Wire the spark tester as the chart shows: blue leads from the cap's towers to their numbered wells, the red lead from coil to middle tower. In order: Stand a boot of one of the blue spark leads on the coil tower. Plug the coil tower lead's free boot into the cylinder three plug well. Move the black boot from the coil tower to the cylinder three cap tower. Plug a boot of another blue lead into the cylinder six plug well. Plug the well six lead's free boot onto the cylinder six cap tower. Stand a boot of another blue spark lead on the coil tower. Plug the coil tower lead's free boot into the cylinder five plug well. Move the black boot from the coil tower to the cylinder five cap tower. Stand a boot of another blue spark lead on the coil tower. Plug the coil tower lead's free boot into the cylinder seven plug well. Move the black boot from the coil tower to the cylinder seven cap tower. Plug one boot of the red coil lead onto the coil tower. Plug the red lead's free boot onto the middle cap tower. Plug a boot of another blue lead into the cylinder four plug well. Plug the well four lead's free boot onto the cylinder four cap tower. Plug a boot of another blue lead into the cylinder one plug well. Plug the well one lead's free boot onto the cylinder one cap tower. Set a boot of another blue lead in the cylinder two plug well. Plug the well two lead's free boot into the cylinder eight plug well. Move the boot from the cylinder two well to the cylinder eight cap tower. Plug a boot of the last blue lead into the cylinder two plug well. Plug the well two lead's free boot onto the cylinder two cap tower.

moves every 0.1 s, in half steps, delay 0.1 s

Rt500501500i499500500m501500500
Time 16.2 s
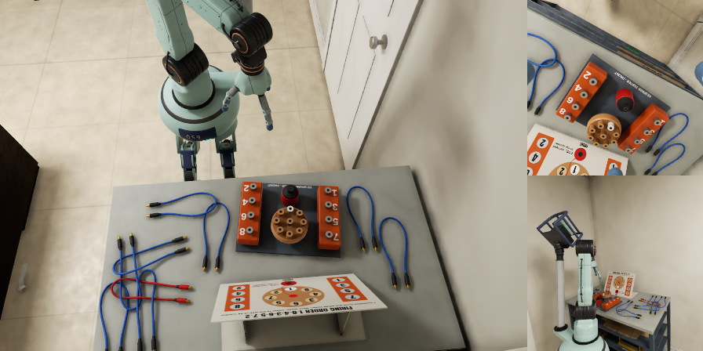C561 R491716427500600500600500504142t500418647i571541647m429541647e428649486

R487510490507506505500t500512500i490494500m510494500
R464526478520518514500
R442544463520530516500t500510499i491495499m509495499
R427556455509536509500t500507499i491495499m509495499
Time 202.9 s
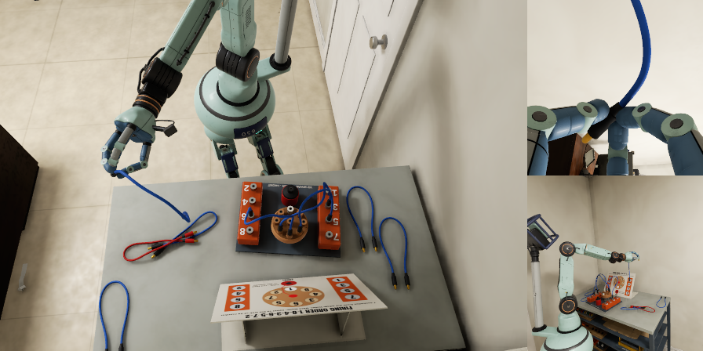C561 R420679353470510405433428514005t500485644i504507643m494507641e480650485

R498492500502482542500
R498492502501476552500t500527483i472479471m525482477
R498492502501476554500t500530480i469477466m528481472
R496490500500474556500t500533476i467476460m531479467
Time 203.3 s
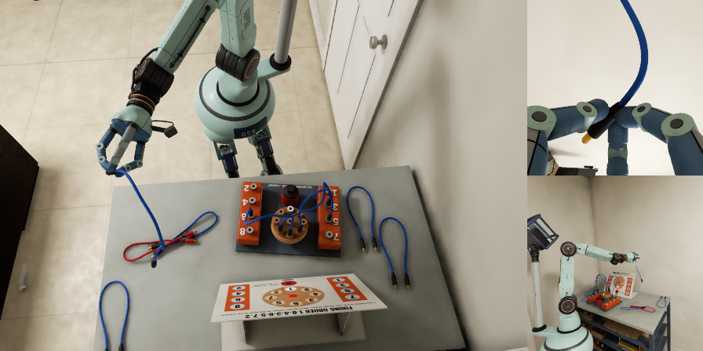C561 R419678353481503402457410506006t500485644i504507643m494506641e479650483

R498490500499474554500
R496490500497472552500
R496488500497472554500
R496490500497470554500t500532477i467476462m530480468
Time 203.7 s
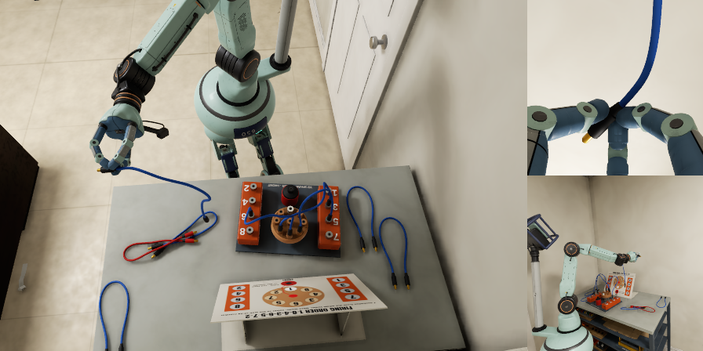C561 R419675353501498400497400502005t500485644i504507643m494506641e474651479

R496490500495470552500t500529481i470478468m527481474
R496490500495468552500t500524486i475481476m522484481
R496488500493468552500i475481475
R496488500493468550500t500524486i475481476
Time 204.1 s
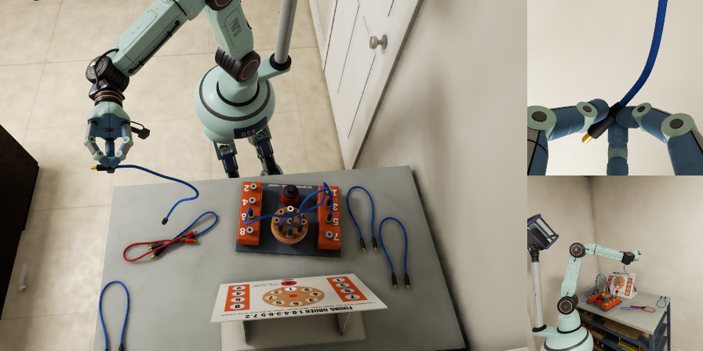C561 R420673353525500403535407509006t500485644i504507643m494506642e466653473

R496490500491466547500t500525485i474481475m523484480
R496490498491464547500
R496490498491466547500t500524486i475481476m522484481
R498490498489466549500t500526484i473480473m524483479
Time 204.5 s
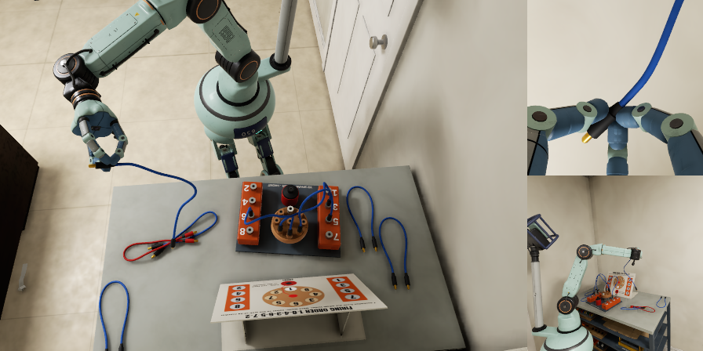C561 R419671353547508412562426527006t500485644i504507644m494506642e456657466

R498488500487464549500t500529481i470478468m527482474
R496490498489466547500t500532477i468477462m530480468
R498492498489468545500t500533476i466476460m531479466
R500490498488470545500
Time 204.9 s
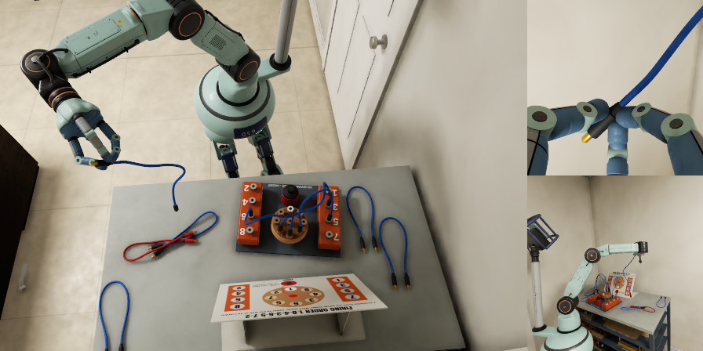C561 R419669353563522426575456550005t500485644i504507643m494506642e445664458

R500490498486470545500
R500490498485470547500
R498490498483472549500
R500492498484476543500
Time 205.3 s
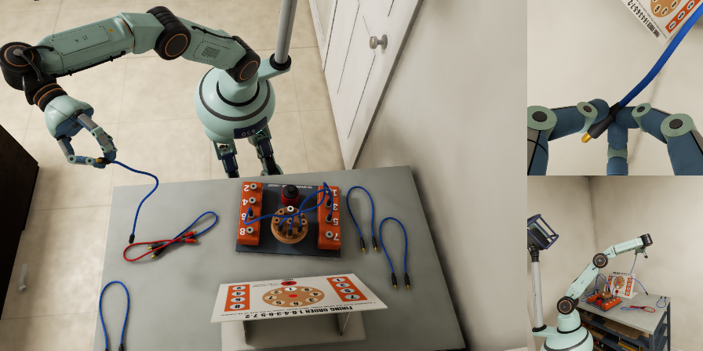C561 R419668353568539437571488569005t500485644i504507643m494506642e435673451

R502494498484482537500
R502494500485486529500e461562468
R502496502490492517500e467554473
hold
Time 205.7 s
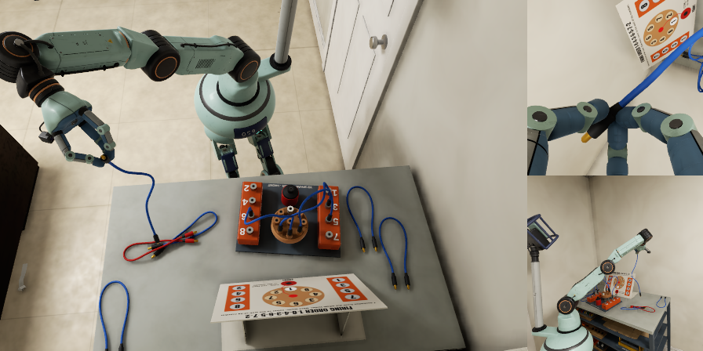C561 R419667353564550441561514578005t500485644i504507643m494506642e427686443

hold
hold
hold
hold
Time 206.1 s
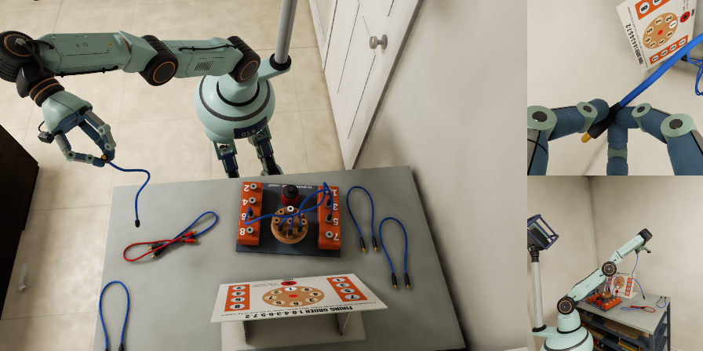C561 R420667353564550441561515578005t500485644i504507643m494506642e425689442

hold
hold
hold
hold
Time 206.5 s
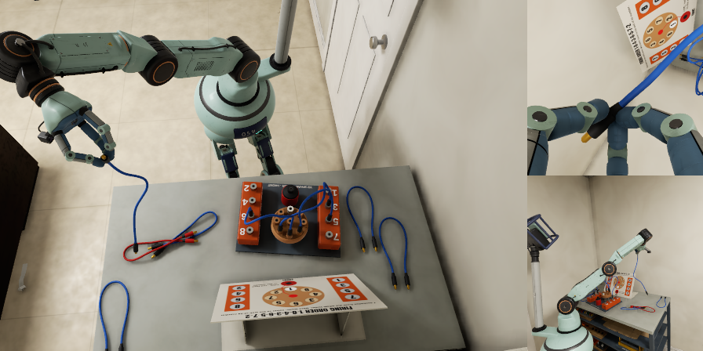C561 R419667353564550441561515578005t500485644i504507643m494506642e425688442

hold
hold
hold
hold
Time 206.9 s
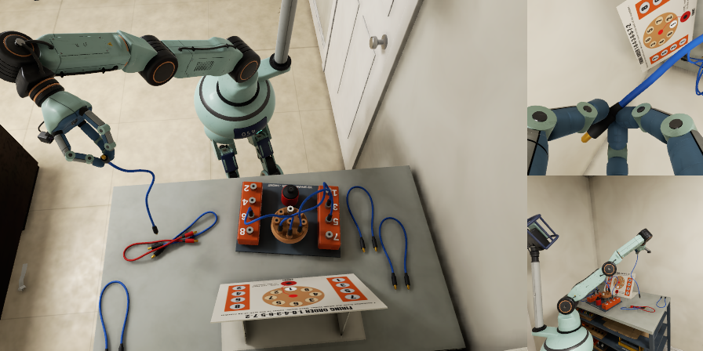C561 R419667353564550441561515578005t500485644i504507643m494506642e425688442

hold
hold
hold
hold
